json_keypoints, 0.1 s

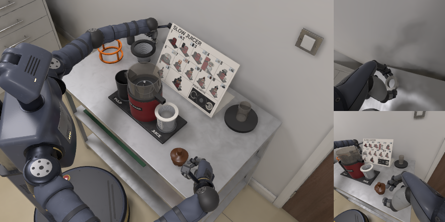R 537 -225 231, -41 49 -77, 77 64 0, 26, tips 15 26 124, 24 67 126, 6 67 125, -10 40 66, -21 39 60. L 560 703 39, 0 0 -100, -11 -99 0, 37, tips 15 -19 124, 24 -71 126, 6 -71 125, -9 -41 61, -21 -40 55. Base. Camera 365 -697 1245, 12 59 -80, 98 -19 1
{"right": {"points": [587.0, -283.7, 322.7, 519.9, -239.7, 230.7, 555.0, -210.2, 230.5], "thumb": [15.1, 26.4, 124.5], "index": [23.9, 67.1, 125.5], "middle": [5.8, 67.4, 125.3], "ring": [-9.6, 40.2, 65.9], "little": [-21.1, 38.8, 59.8]}, "left": {"points": [560.1, 702.6, 159.1, 556.9, 674.9, 38.9, 563.3, 731.4, 39.2], "thumb": [15.0, -19.0, 124.5], "index": [23.7, -70.5, 125.6], "middle": [6.3, -71.1, 125.4], "ring": [-9.5, -40.6, 61.4], "little": [-20.8, -39.9, 55.4]}, "base": [0.0, 0.0, 0.000]}

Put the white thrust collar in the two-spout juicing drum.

{"right": {"points": [586.8, -284.0, 322.8, 519.6, -240.1, 230.7, 554.9, -210.4, 230.6], "thumb": [15.3, 26.4, 124.5], "index": [23.9, 67.2, 125.5], "ring": [-9.7, 40.2, 65.9], "little": [-20.7, 39.6, 59.2]}, "left": {"points": [559.5, 703.2, 201.5, 557.1, 682.2, 81.6, 561.8, 724.2, 81.5], "thumb": [16.0, -33.6, 122.2], "index": [22.7, -64.0, 124.3], "middle": [6.1, -64.4, 123.4], "ring": [-10.0, -40.6, 59.7], "little": [-20.8, -39.8, 53.7]}}
